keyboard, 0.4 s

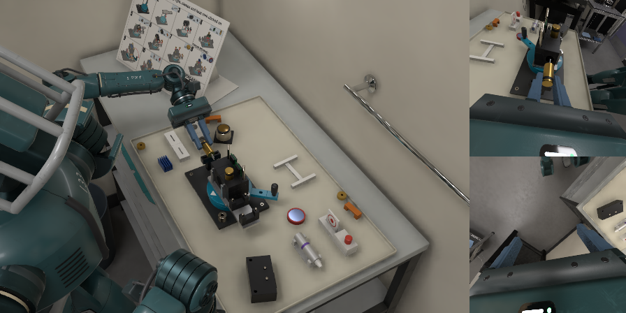R -58 767 325, 0 100 0, 12 0 99, 110. L -82 980 989, 43 45 -78, -88 1 -48, 21. Base. Camera 1935, 0 72 69, 100 0 0

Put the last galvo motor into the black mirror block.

L> d10 f12 s20 k1 x21
